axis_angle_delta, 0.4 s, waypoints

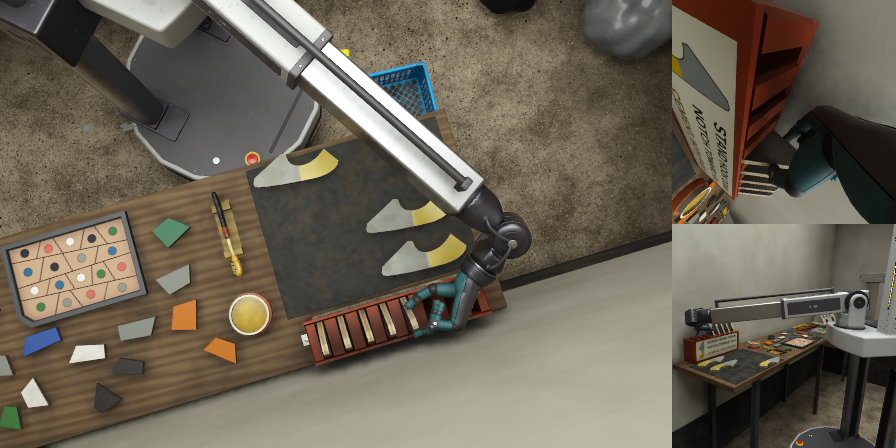R 742 -381 969, -74 -59 -32, 66 -72 -21, 14, tips 17 29 122, 16 84 123, 7 33 70, -8 28 65, -17 31 57. Base. Camera 587 -385 2144, -4 8 -100, 90 44 0

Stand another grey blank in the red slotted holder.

position: 0.4 2.8 0.7; gripper: 2.1; thumb: -0.1 -0.7 0.0; index: 0.0 0.5 -0.1; middle: 0.0 0.0 0.2; ring: 0.0 0.1 0.2; little: 0.0 0.0 0.2
base: 0.0 0.0 0.0
